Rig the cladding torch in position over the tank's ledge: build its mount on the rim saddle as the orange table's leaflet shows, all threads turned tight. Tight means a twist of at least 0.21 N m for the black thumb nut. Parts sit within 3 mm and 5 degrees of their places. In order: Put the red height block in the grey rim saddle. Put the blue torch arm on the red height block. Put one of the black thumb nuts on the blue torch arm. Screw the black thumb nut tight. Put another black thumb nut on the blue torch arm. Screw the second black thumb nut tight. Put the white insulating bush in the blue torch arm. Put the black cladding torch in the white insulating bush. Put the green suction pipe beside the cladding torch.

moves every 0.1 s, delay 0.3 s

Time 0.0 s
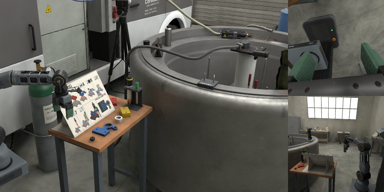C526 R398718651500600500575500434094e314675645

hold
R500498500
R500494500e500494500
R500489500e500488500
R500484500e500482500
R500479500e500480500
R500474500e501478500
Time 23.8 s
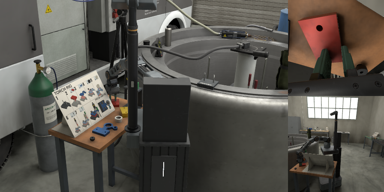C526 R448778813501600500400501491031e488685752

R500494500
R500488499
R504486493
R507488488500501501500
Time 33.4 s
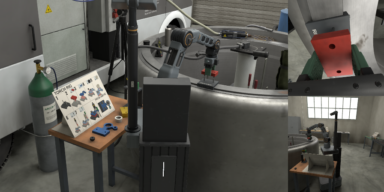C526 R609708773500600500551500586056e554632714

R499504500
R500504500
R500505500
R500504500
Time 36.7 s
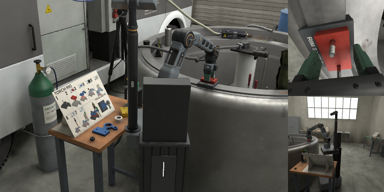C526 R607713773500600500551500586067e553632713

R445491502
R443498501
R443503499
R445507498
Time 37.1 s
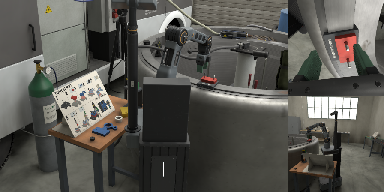C526 R590701773500600500550500586070e542627705

R444510497
R444512495
R444514493
R445516491
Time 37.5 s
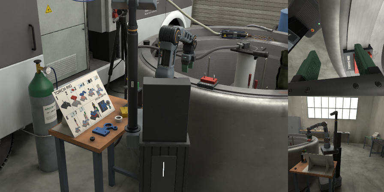C526 R566703771500600500550500586071e534625697

R446517489
R446518487
R447519486
R448520485
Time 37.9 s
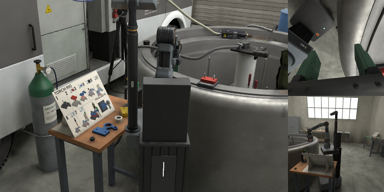C526 R543709767500600500551500586071e530624690

R449521483
R449522481
R450523479
R452523478
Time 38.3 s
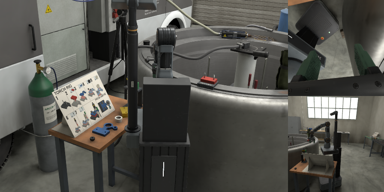C526 R521717760500600500551500586071e530624688

R454524477
R455524475500499501500
R455525473
R456525473
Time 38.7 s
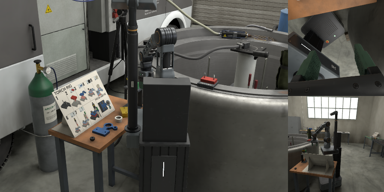C526 R501726751500600500551500586071e529624691

R457526472
R459526471
R460527469
R460528468
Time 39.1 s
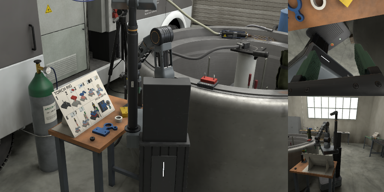C526 R483736739501600500550500587071e521625697

R461528468
R462529468
R464530467
R465531468
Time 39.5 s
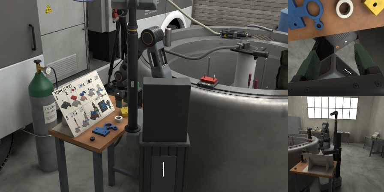C526 R467747725501600500550500587071e507629701

R467533469
R473532474
R480528481
R488521488
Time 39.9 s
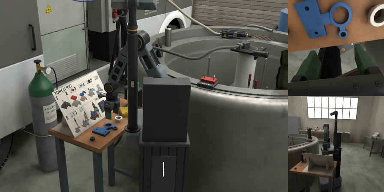C526 R452760712500600500550500587071e489637700

R495511495
R499505499
hold
R500500500
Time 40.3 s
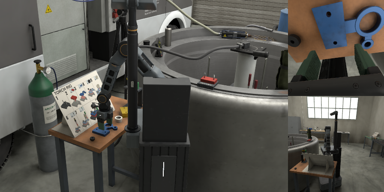C526 R445770704500600500550500587071e480643698

hold
hold
R502507500
R504515500500499500500
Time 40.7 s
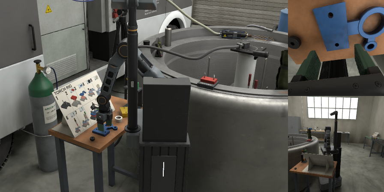C526 R445771704500600500550500587071e480643698

R504522500
R502523500
R500518500
R500512500
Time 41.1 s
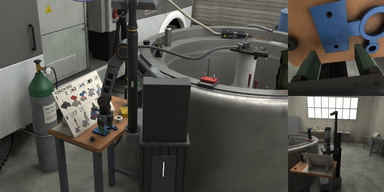C526 R446776704500600500549500587071e476647699

hold
hold
R500500500
R500500500500500500460
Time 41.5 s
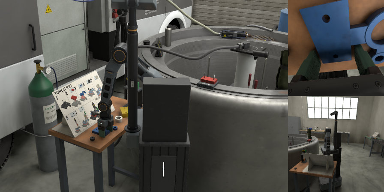C526 R446782704500600500549500587071e472651700

R500500500500500500460
R500500500500500500460
hold
R500500500500500500460
R500500500500500500490
R500498500500500500490
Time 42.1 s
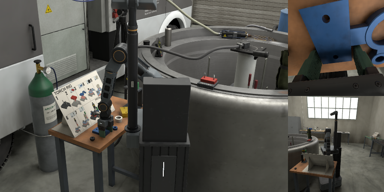C526 R446782704500600500549500587058e472651700

R500494500500500500490
R500486500
R500478500
R500477501
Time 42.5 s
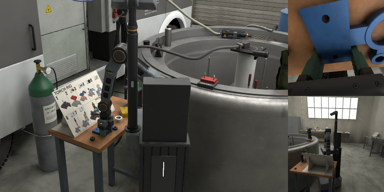C526 R446780704500600499549500587056e472651700

hold
R500496500
hold
R500499500
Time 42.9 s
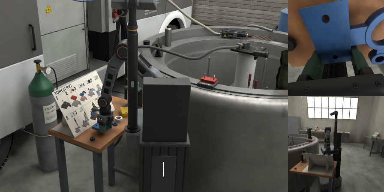C526 R446774704500600499549501587056e478645699

R502492502
R505480505
R512468511
R522461518
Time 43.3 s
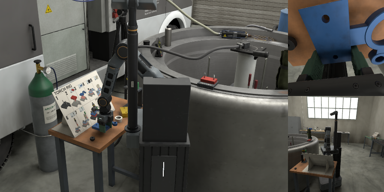C526 R446773704500600499549500587056e478645699

R529461524
R532464528
R535466529
R537468530
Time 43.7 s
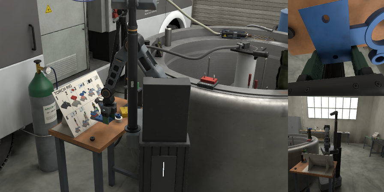C526 R454758711500600499549501587056e494634700

R538470530
R539471529
R540472529
R542473529
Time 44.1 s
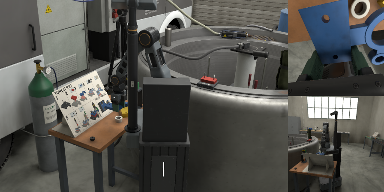C526 R469745724499600499549501587056e513627699

R543474528501501499500
R543474527
R544475526
R545476525
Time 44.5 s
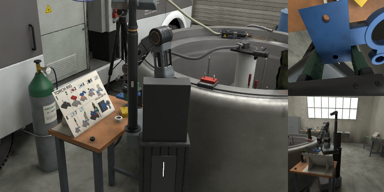C526 R486734737499600499550501587056e527624692

R546477523
R547477523
R547477521
R549478520
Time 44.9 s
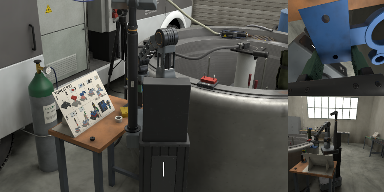C526 R504724748499600499550501587056e532624685

R550479519
R550479518
R551480516
R552481514
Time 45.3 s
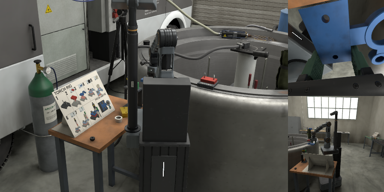C526 R527714758499600499550501587056e530625683

R553482513
R554482512
R554483509
R554485507
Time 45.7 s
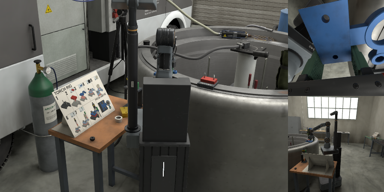C526 R545707763499600500550501587056e530624687

R555486506
R556487504
R556488502
R556490501
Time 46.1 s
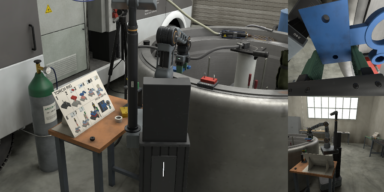C526 R568701767500600500550500587056e533625695

R557493500
R557496499
R556501498
R553507497
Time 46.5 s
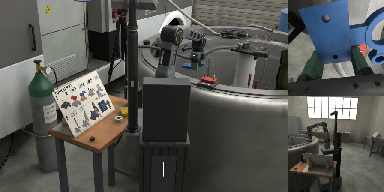C526 R591696768500600500550500587056e542627703

R544514497
R530519498
R515518500
R506510501
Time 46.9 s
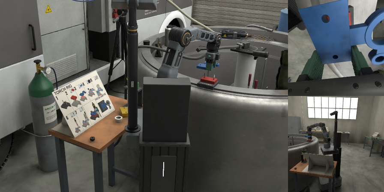C526 R613699768500600500550500587056e553631710

R501503501
hold
R500500500
hold
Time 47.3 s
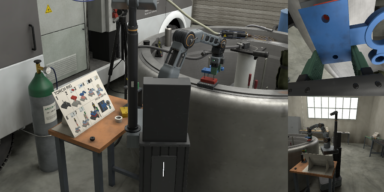C526 R617704768500600500550500587056e557633712

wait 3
R499501500501501501500
R499504500
R499505500501501501500
R499504500
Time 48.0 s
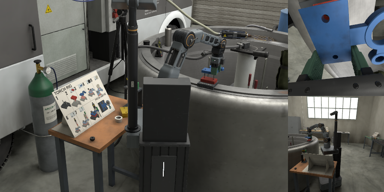C526 R617705768500600500550500586056e557633712

R500502500
R500501500
R500501500
R500502500
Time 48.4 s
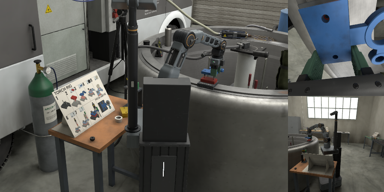C526 R617707768499600501551500586056e557633713

R500502500
R500503500
R499504500
R499504500
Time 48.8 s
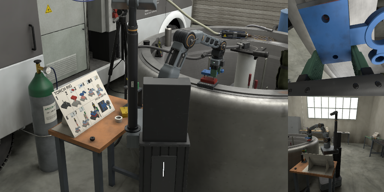C526 R617708768499600501551500586056e557634713

R500504500
R500504500
R500504500
R500503500
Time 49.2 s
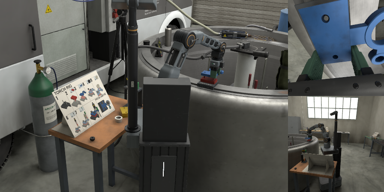C526 R617710768499600501551500586056e558634713

R500502500
R500501500
hold
hold
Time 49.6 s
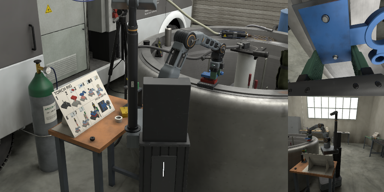C526 R617712768499600501551500586056e558634714

R499504499
R499508499
R500508500
R500504500
R500501500
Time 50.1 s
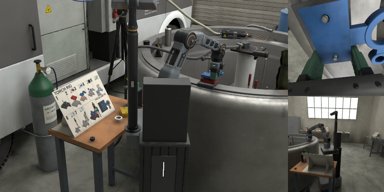C526 R617715768499600501551500586056e559634714

hold
hold
R500501500500500500511
hold
hold
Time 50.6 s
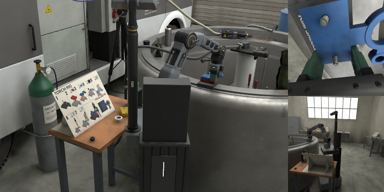C526 R617716768499600501551500586056e559635714

hold
hold
hold
R500495500
R500488500
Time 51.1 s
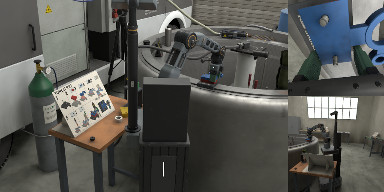C526 R617716768499600501551500586067e559635714

R494478502500501500500
R483468506501503501500
R470466512503504502478
R459472516503505502500
R452481519503505502500
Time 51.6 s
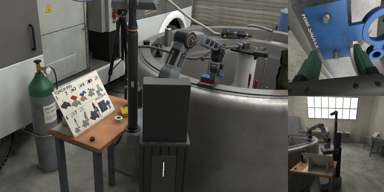C526 R615710768499600501552500585067e556633712

R449487520503505502500
R449492520503505502500
R448494521503506503500
R447497521503506503500
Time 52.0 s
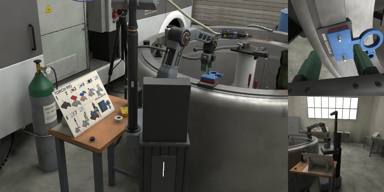C526 R597699775497600505558498581062e546628708

R447499521503505503500
R447501520503505503500
R447502520503505503500
R448503520503505502500
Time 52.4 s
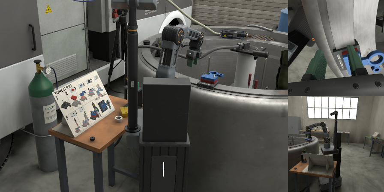C526 R575697782494599510565496576045e538627705

R447505520503505503500
R448506521503505503500
R448507520503505503500
R448509520503505503500
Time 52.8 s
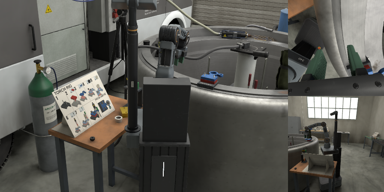C526 R552697790492599514570496571045e534626704

R448510520503505503500
R448511521503505503500
R449512520503505503500
R449513520503505503500
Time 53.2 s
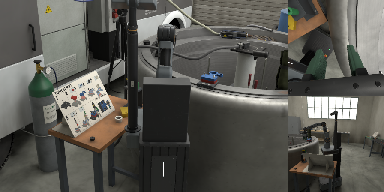C526 R530700797489598518575496566045e531627708

R449515521503505504500
R449516521503505504500
R449517520502505503500
R450519520502505503500
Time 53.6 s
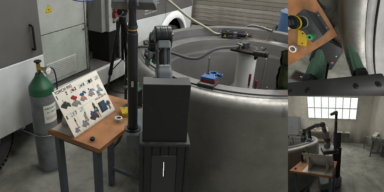C526 R508705804487597523580497560045e526629715

R450521520503505504500
R451522520503505504500
R452523519502504503500
R453526519502503502500
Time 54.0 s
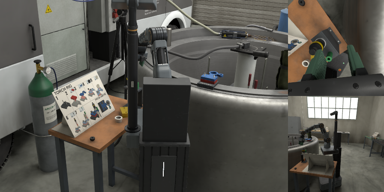C526 R486712812485595526585499553045e518635725

R454529519
R455530518
R457533517
R459536516
